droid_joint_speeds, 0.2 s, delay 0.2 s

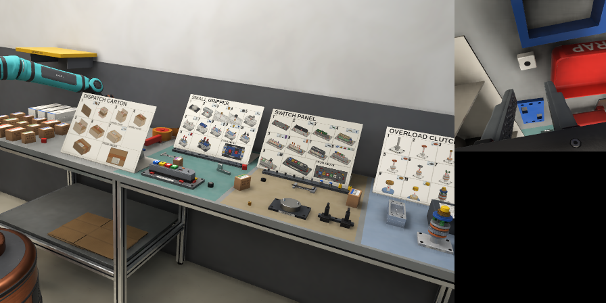R joints 10 3 103 -27 69 83, 675 -202 72, 4 -44 -90, 100 10 -1, 36. Base. Camera -656 -1514 601, 86 40 -32, 45 -89 9

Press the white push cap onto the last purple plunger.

[0.00, 0.05, 0.11, -0.03, -0.11, 0.11, 0.70, 0.000, 0.000, 0.00]
